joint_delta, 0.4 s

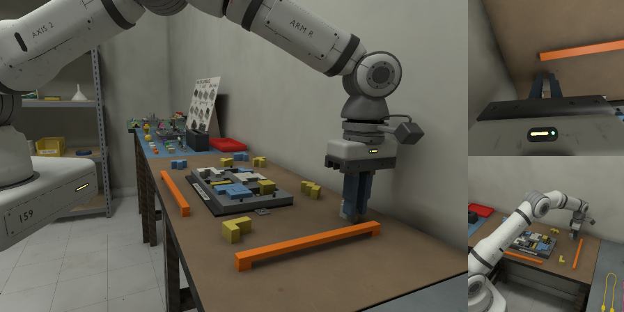R joints -2 56 63 0 60 66, 755 18 29, 1 -1 -100, -90 -43 0, 14. Torso joints 437. Camera 583 -454 221, -9 97 -22, 99 10 2

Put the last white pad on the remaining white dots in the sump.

R485421585500494515496
